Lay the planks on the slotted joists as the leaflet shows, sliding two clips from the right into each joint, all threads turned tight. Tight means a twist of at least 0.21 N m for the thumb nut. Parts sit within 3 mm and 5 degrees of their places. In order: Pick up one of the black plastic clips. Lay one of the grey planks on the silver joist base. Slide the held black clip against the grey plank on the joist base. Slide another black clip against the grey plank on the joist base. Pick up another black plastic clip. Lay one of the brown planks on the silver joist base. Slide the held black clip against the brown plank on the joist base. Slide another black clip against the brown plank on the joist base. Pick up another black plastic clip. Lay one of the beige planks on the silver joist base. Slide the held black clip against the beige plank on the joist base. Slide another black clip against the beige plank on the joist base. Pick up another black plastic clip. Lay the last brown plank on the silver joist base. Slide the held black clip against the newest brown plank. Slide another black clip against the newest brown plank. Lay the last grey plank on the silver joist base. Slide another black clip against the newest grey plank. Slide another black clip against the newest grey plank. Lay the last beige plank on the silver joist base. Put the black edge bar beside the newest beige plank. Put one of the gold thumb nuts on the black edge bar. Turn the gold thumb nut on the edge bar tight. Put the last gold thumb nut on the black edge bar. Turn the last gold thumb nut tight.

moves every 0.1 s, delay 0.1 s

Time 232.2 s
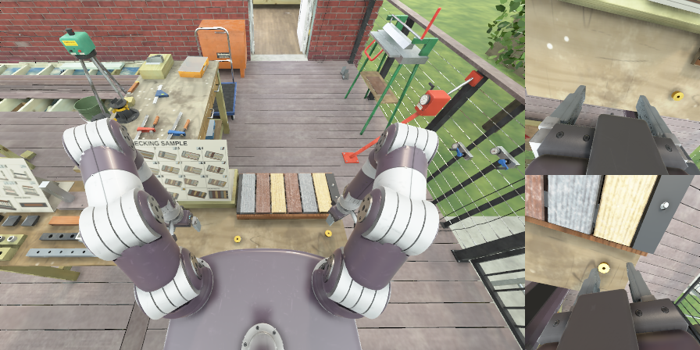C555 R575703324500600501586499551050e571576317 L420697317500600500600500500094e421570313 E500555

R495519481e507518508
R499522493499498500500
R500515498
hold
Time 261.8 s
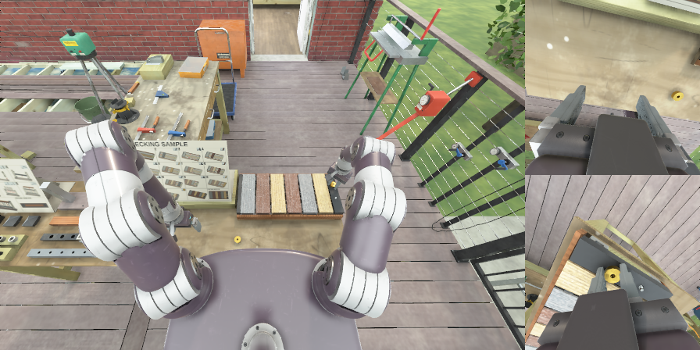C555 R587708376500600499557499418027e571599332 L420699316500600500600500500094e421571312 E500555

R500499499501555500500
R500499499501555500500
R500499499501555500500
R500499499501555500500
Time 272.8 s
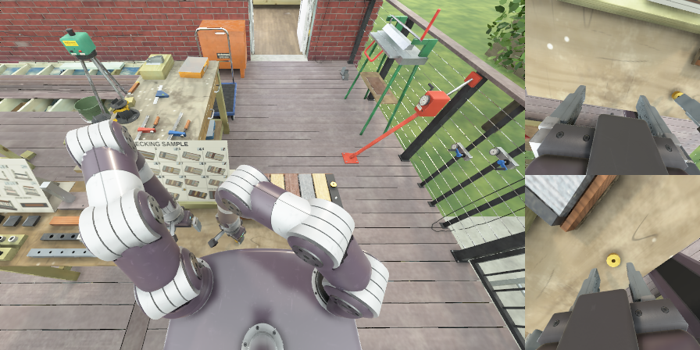C555 R470712312500600499583499445050e490589299 L420699317500600500600500500094e422571313 E500555

hold
hold
hold
R502507499501499500492
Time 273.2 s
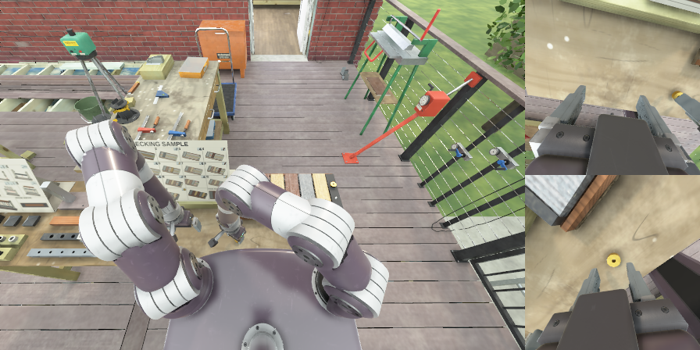C555 R470712312500600500583500445050e490589299 L420699317500600500600500500094e422571313 E500555

R504515500
R505520500
R504520500
R502518499
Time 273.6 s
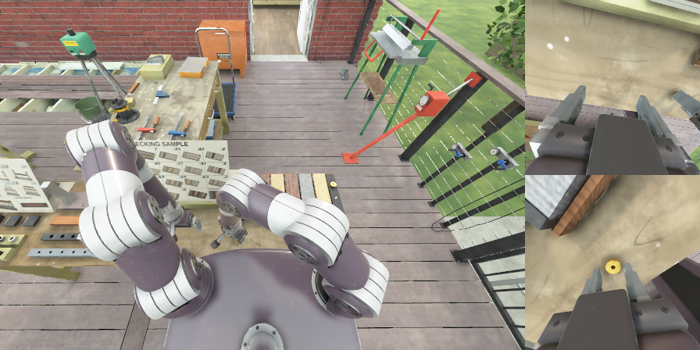C555 R471719313500600500584500445042e488595300 L420699317500600500600500500094e422571313 E500555

R501515499
R501508499
hold
hold
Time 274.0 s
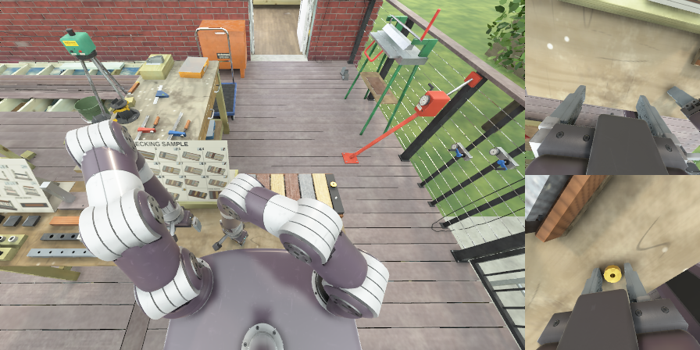C555 R471724313500600500584500445042e488599301 L420699317500600500600500500094e422571313 E500555

R501499499500500500460
R501500499500500500460
R500500499500500500467
hold
hold
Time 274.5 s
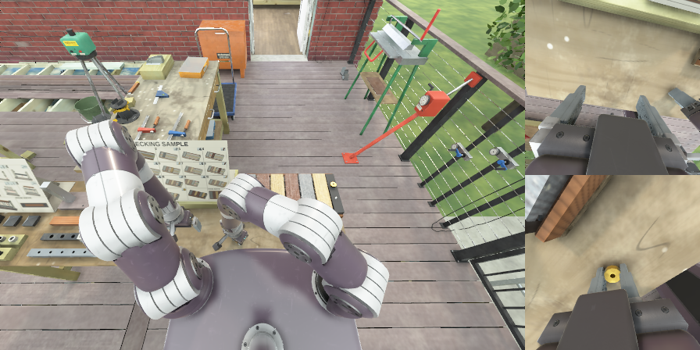C555 R471724313500600500584500445027e488599301 L420699317500600500600500500094e422571313 E500555

hold
R501488499
R501475499
R501460500
R503452500
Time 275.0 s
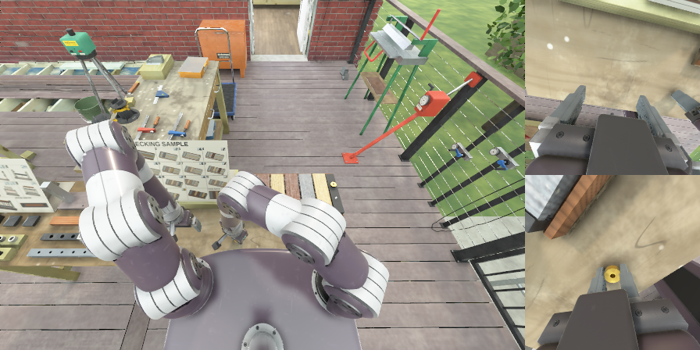C555 R471717313500600500584500445027e490591299 L420699317500600500600500500094e422571313 E500555

R511452503500497500500
R521459507500493499500
R535474513500487499500
R546488518500483499500
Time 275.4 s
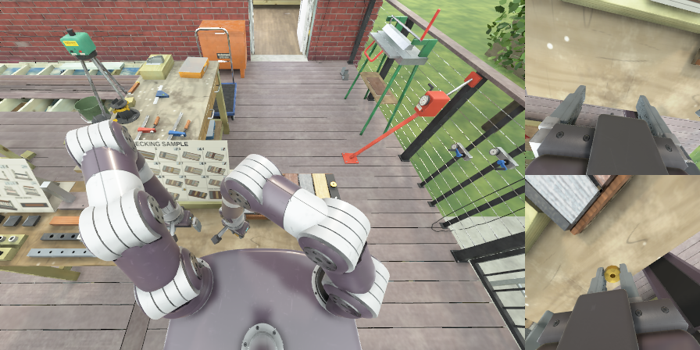C555 R475701314500600501586501449027e496578299 L420699317500600500600500500094e422571313 E500555

R552497520500482499500
R553499520500481499500
R553499520500481499500
R554500520501481499500
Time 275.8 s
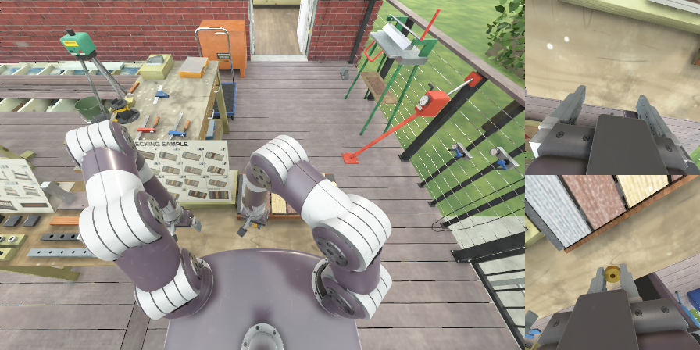C555 R497698323499600500597501476027e511573308 L420699317500600500600500500094e422571313 E500555

R554500520501481499500
R554500519501480499500
R554499520500480499500
R555499520500481499500
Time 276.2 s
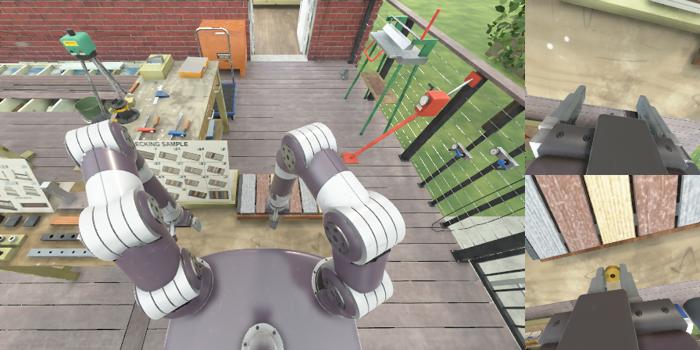C555 R518698331499600500600501503027e527573316 L420699317500600500600500500094e422571313 E500555

R555500520500481499500
R554500520501481499500
R554500520501481498500
R554499519501481498500
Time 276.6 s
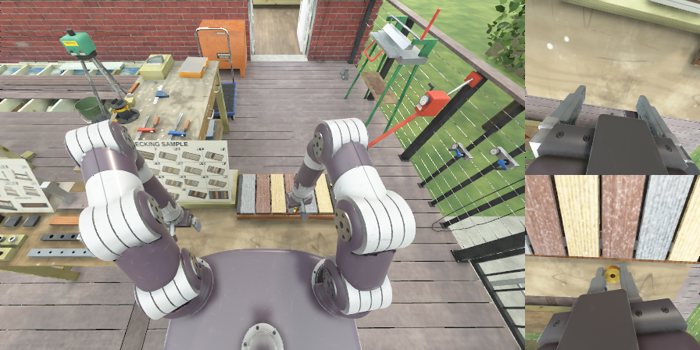C555 R539698340499600500595501530027e543574320 L420699317500600500600500500094e421571313 E500555

R554499519500481499500
R554499520500481499500
R554500520500480499500
R553500520501480498500
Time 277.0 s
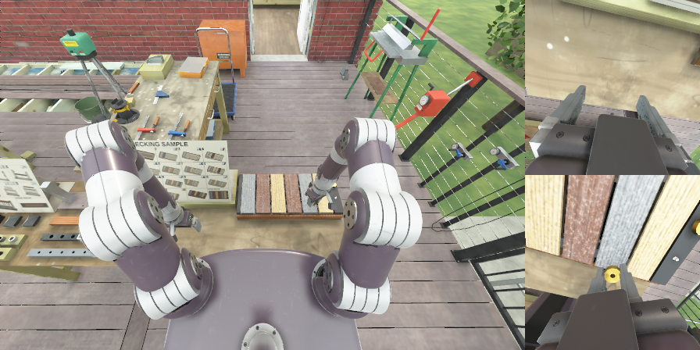C555 R557698347499600500586501551027e554575321 L420699317500600500600500500094e421571313 E500555

R553499519501481498500
R551499519500482499500
R543499516500485499500
R532499511500485499500
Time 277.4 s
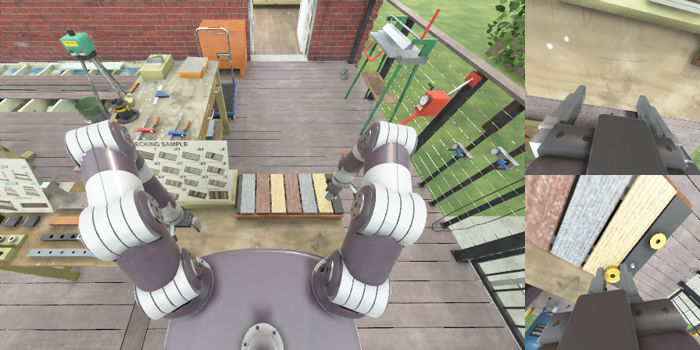C555 R581698356499600500567501575027e569581323 L420699317500600500600500500094e421571313 E500555

R518499506500472499500
R507499502501457499500
R500499499501449499500
R499499499500448499500
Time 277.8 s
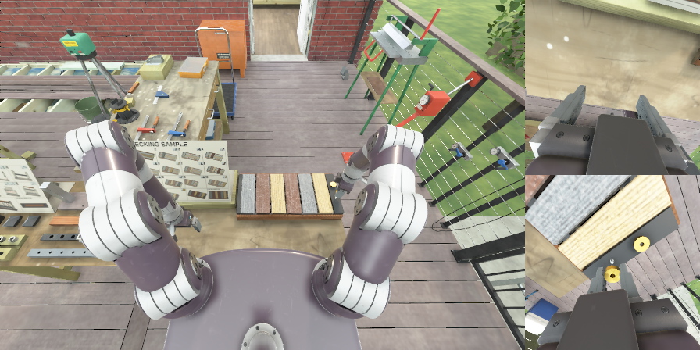C555 R587698358500600500526500596027e572582323 L420698316500600500600500500094e421571313 E500555

R500499499500447500500
R500499499500447500500
R500499499500447500500
R500499499500451499500
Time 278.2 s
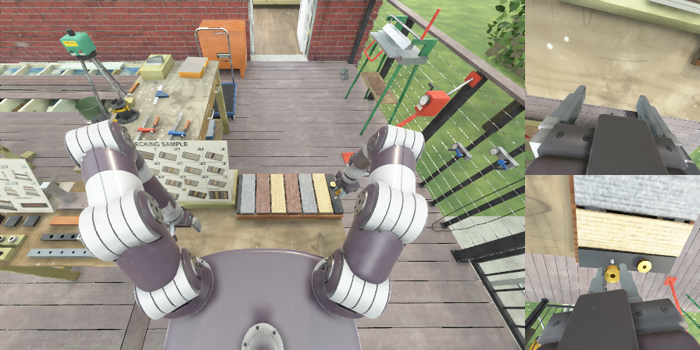C555 R587698359500600500453500588027e572582323 L420699317500600500600500500094e421571313 E500555

R500499499500469500500
R500499499500488500500
hold
hold
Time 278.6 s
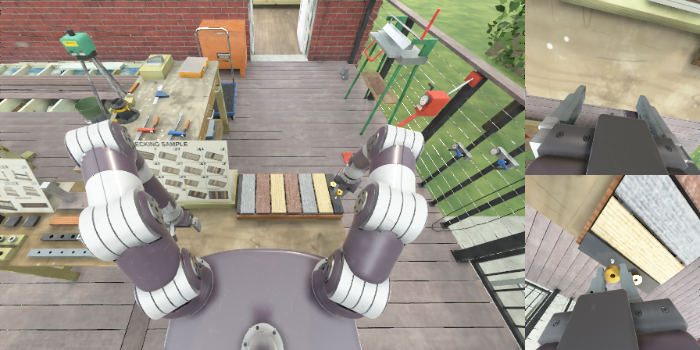C555 R587698359500600500424500565027e572582323 L420699317500600500600500500094e421571313 E500555

R500499499500500500500
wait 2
R499509499
R499519498
R500521498
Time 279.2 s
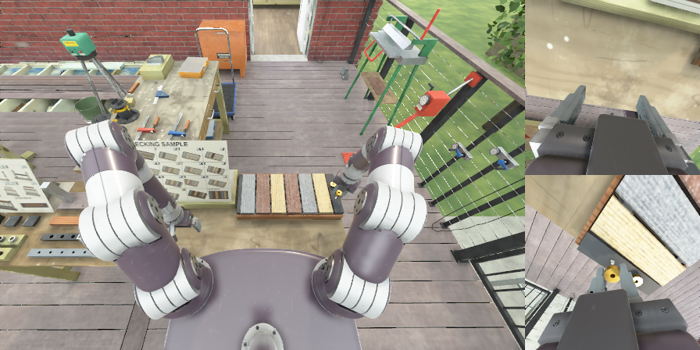C555 R587702358500600499424500565027e572585324 L420699317500600500600500500094e421571313 E500555

R500515499
R500510499
R500507499501503500500
R500503499501522500500
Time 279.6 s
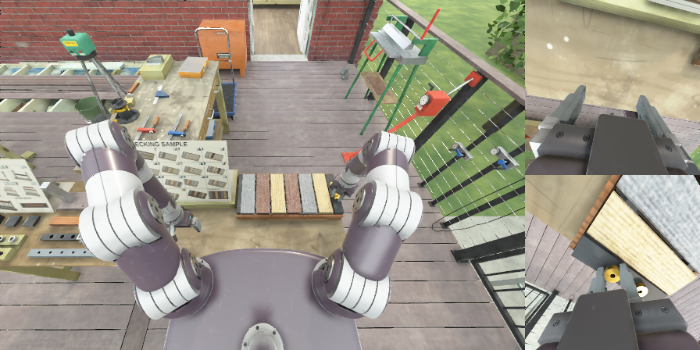C555 R587707358500600500425500566027e573590325 L420699316500600500600500500094e421571313 E500555

R500501498500543500500
R500501498500555500500
R500501498500558501500
R500501498500558501500
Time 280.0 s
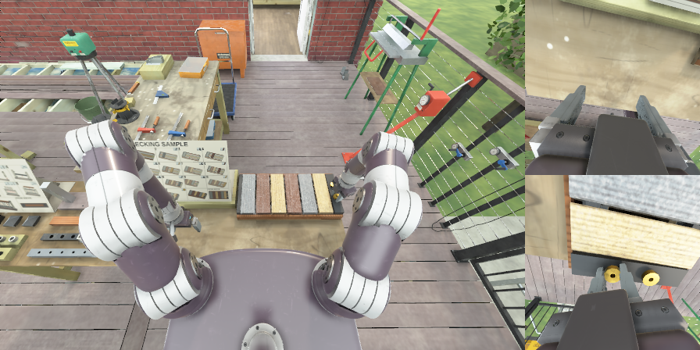C555 R587707358500600500484500599027e573590326 L420699317500600500600500500094e421571313 E500555

R500501498500558500500
R500501498500558500500
R500501499500558500500
R500501499500557500500
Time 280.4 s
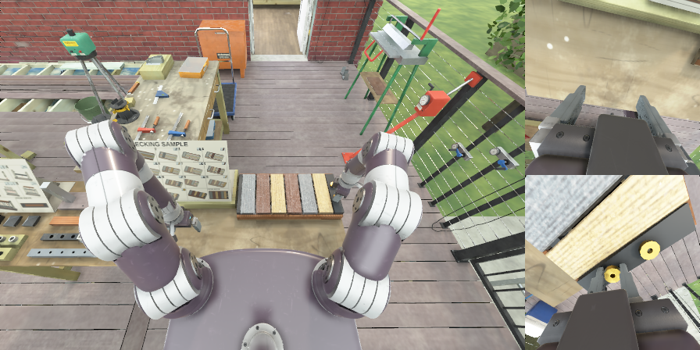C555 R587707358500600499561500579027e573590326 L420699317500600500600500500094e421571313 E500555

R500501499501557501500
R500501499501558501500
R500501499500558500500
R500500499500558500500
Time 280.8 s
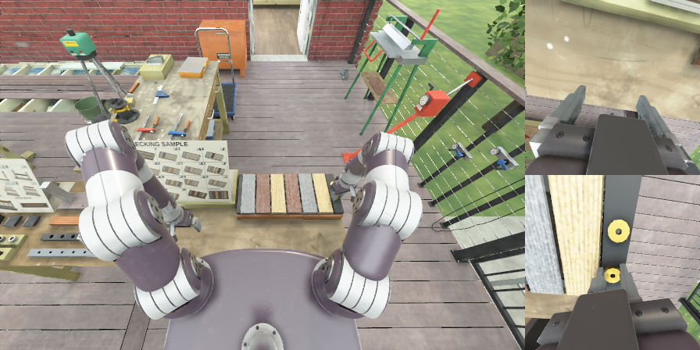C555 R587707359500600500598500520027e573590326 L420699317500600500600500500094e421571313 E500555

R500500499500558501500
R500500499500558501500
R500500499501558500500
R500500499501558500500
